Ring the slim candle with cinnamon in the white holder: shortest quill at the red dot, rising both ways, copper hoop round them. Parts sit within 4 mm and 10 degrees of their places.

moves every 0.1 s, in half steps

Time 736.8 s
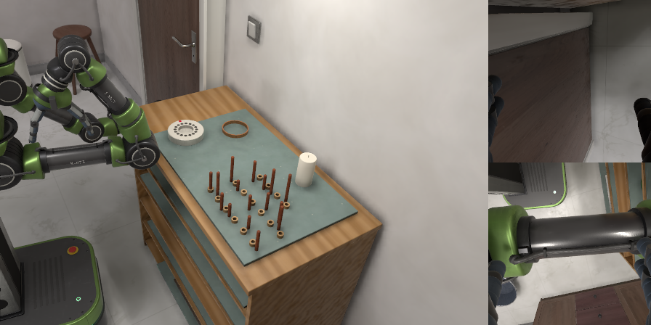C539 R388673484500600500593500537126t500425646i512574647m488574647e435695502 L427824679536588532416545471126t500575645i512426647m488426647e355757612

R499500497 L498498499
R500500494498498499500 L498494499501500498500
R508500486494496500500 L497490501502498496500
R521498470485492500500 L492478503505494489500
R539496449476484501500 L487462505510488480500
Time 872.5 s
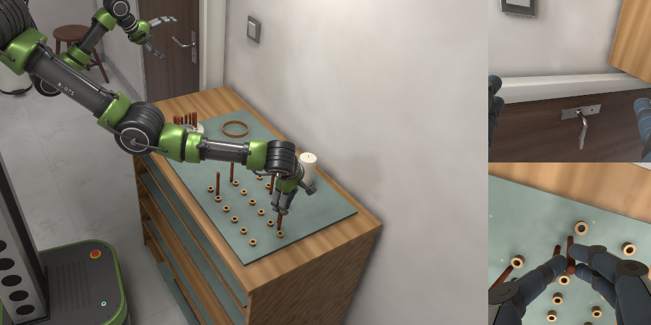C539 R544714463500600500440500420004t500489646i512507647m488511648e448646458 L438666638577538552469593479126t500575645i512426647m488426647e344681575

Rt500503498i500499499m500496498
hold
Rt500504499m500494499
R497492501m500495499
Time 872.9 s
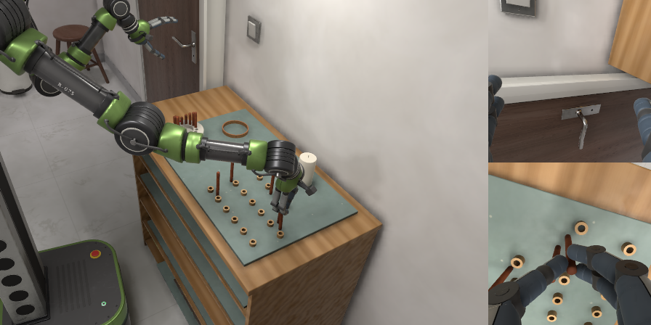C539 R544714463500600500440500420002t500490646i512507646m488511648e448646458 L439666638577538552469593479126t500575645i512426647m488426647e344681575

R496482500
R496458500
R496434500
R497408501
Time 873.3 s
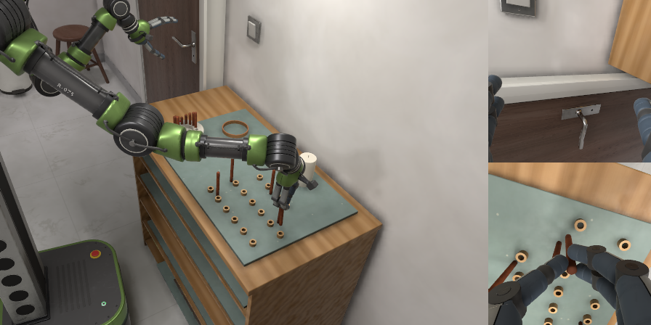C539 R544707463500600500440500420002t500490646i512507646m488511648e447647458 L439666638577538552469593479126t500575645i512426647m488426647e344681575

R494394504499500502500
R485390515
R471396533499498502500
R449416561499496502500
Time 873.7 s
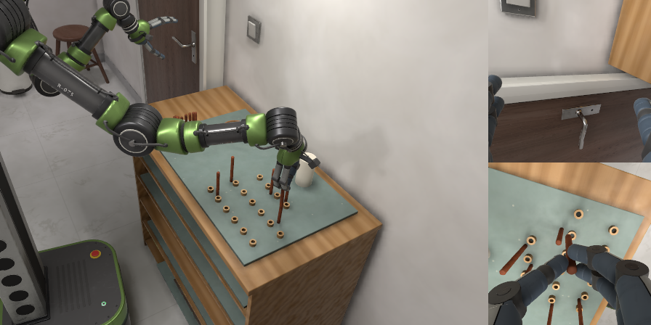C539 R542690466500600500440500420002t500490646i512507646m488512648e446648459 L439666638577538552469593479126t500575645i512426647m488426647e344681575

R430440584499494502500
R419466601499492502500
R413482609499490502500
R410492612500490504500
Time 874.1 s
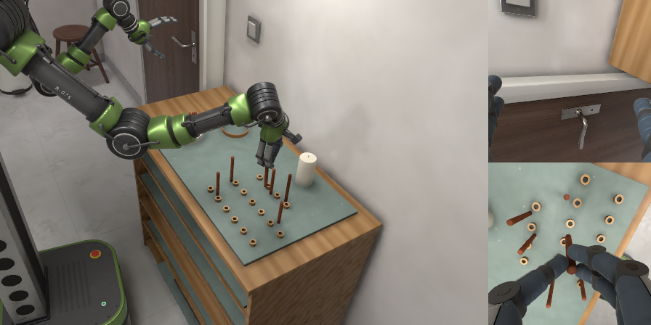C539 R529685482499600499444499417002t500490646i512507646m488511648e439656465 L438666638577538552469593479126t500575645i512426647m488426647e344681575

R407496613500490504500
R407498613500490504500
R407500613499490502500
R407498613499490502500
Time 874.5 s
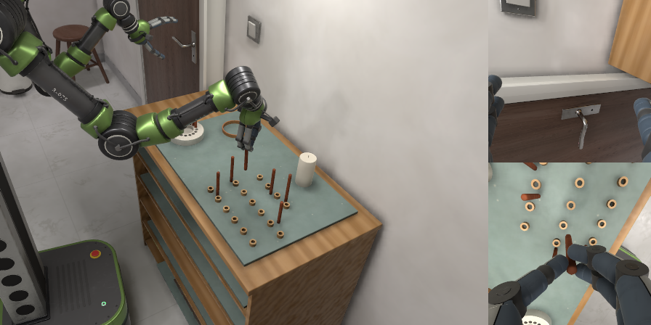C539 R517685498498600499448498415002t500490646i512507646m488511648e430663472 L438666638577538552469593479126t500575645i512426647m488426647e344681575

R409498614499490502500
R409498614499490502500
R409500614499492502500
R407498613499492502500
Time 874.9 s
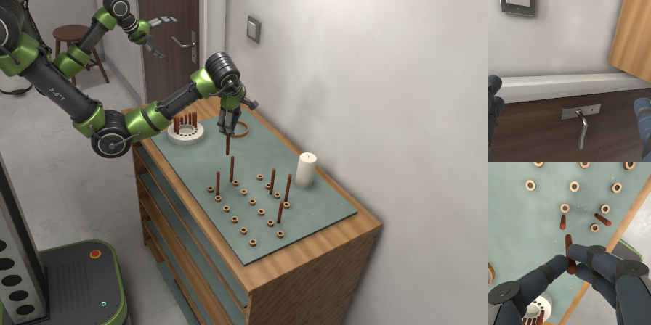C539 R501685518497600498453497412002t500490646i512507646m488511648e422668479 L438666638577538552469593479126t500575645i512426647m488426647e344681575

R407498613501490503500
R408498611501490503500
R410502612501490503500
R411512610499490502500
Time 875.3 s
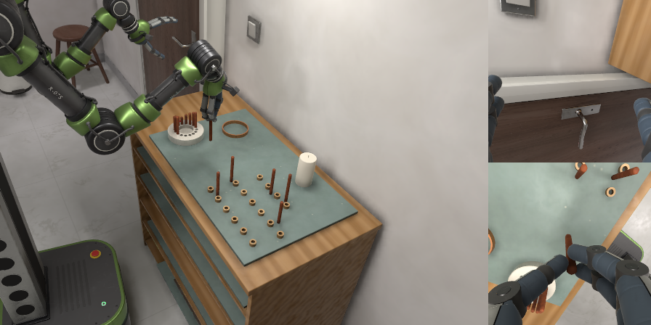C539 R488685534496600497457496410002t500490646i512507646m488511648e415670486 L438666638577538552469593479126t500575645i512426647m488426647e344681575

R411526608499490502500
R416546602500492500500
R421564597502492501500
R425576592502492501500
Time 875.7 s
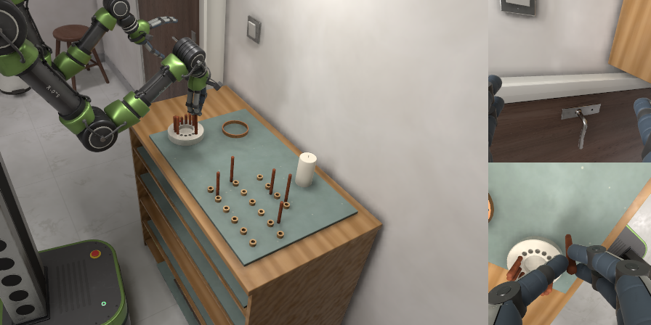C539 R475691551496600497462495408002t500490646i512507646m488511648e408672490 L438666638577538552469593479126t500575645i512426647m488426647e344681575

R426580588502492501500
R430568585500492500500
R435556579500494500500
R449534559
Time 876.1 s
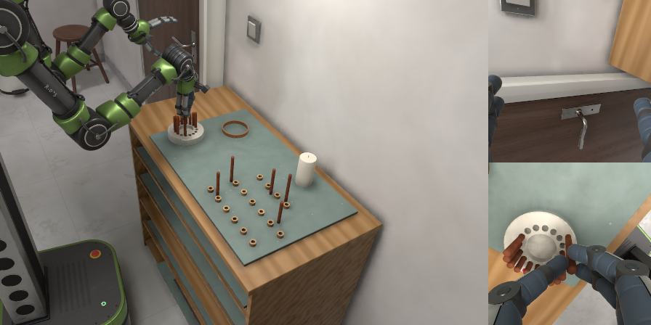C539 R462703567496600496466495406002t500490646i512507646m488511648e402673493 L438666638577538552469593479126t500575645i512426647m488426647e344681575

R467518536
R482504516503498499500
hold
hold
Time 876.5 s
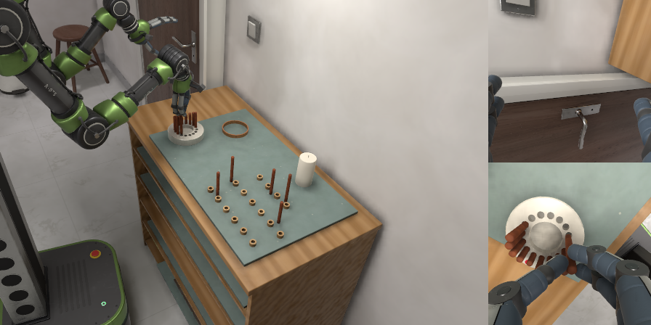C539 R459705570496600497467496406002t500490646i512507646m488511648e400674494 L438666638577538552469593479126t500575645i512426647m488426647e344681575

hold
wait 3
R500500496
R500500494
hold
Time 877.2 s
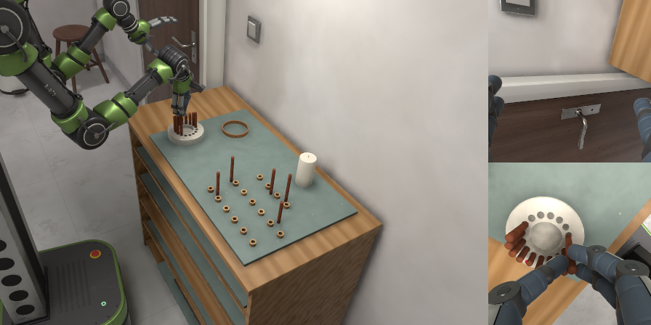C539 R459705570496600497467496406002t500490646i512507646m488511648e400674494 L438666638577538552469593479126t500575645i512426647m488426647e344681575

hold
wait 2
R499502497499500502500
R500506500497500501500
R500508500
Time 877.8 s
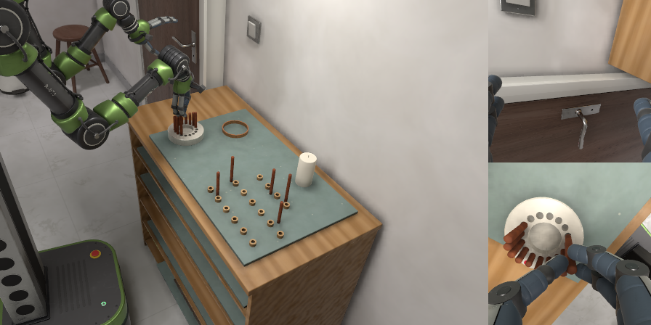C539 R460705570496600497467495406002t500490646i512507646m488511648e400674494 L438666638577538552469593479126t500575645i512426647m488426647e344681575

R498510499
R499510497
R499512497
R499508497
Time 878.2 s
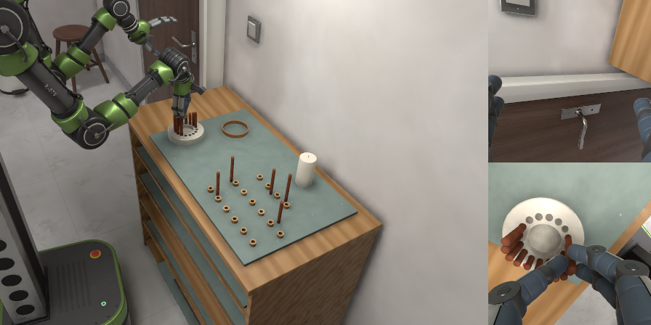C539 R460707570496600496467495406002t500490646i512507646m488511648e400674494 L438666638577538552469593479126t500575645i512426647m488426647e344681575

hold
hold
hold
R499506497
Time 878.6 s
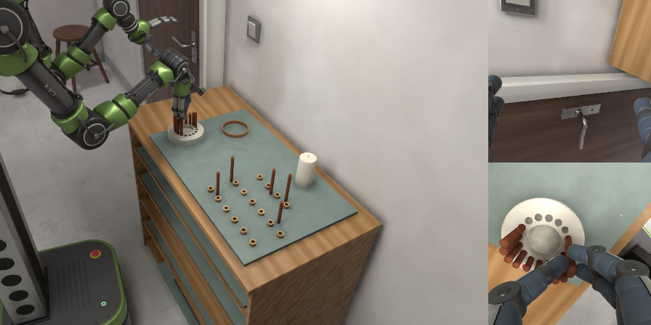C539 R460708570496600496467495406002t500490646i512507646m488511648e400674494 L438666638577538552469593479126t500575645i512426647m488426647e344681575

R497512497t500502499m500496498
Rt500501500m500499500
Rt500499500i500501500m500501500
R498502499t500498500i500503500m500502500
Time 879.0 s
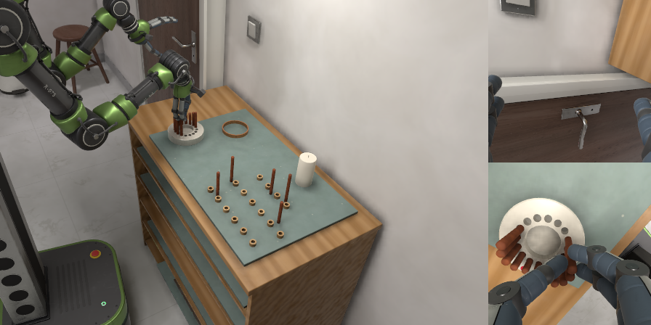C539 R460709570496600496467495406004t500489646i512507646m488513648e400674493 L438666638577538552469593479126t500575645i512426647m488426647e344681575

Rt500496500i500504500m500503500
Rt500495500i500505500m500504500
Ri500505500m500503499
Ri500504501m500501499
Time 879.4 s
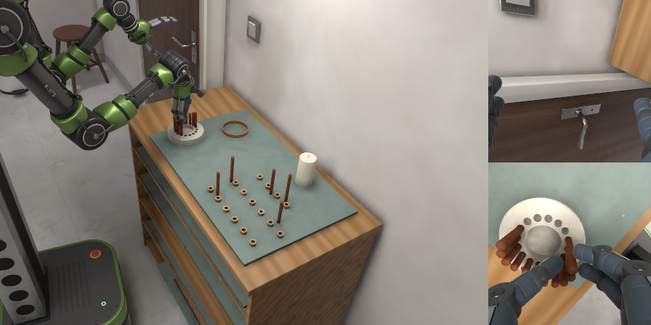C539 R460710570496600496467495406013t500484646i512512646m488516648e400674493 L438666638577538552469593479126t500575645i512426647m488426647e344681575

Rt500499499i500503501
hold
Rm500499499
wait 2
R504488491
R512480481
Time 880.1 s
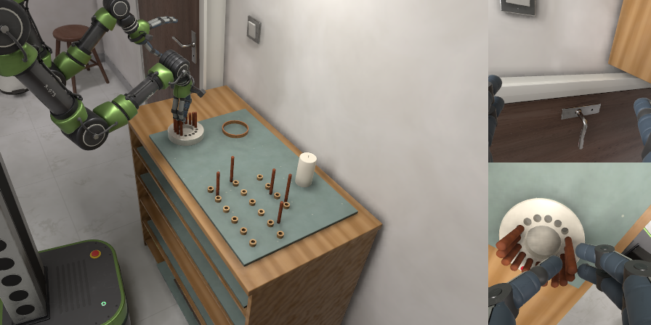C539 R460709570496600496467495406014t500484645i512514647m488515646e400674493 L438666638577538552469593479126t500575645i512426647m488426647e344681575

R533474457
R555474432
R573480409503502499500
R586488393
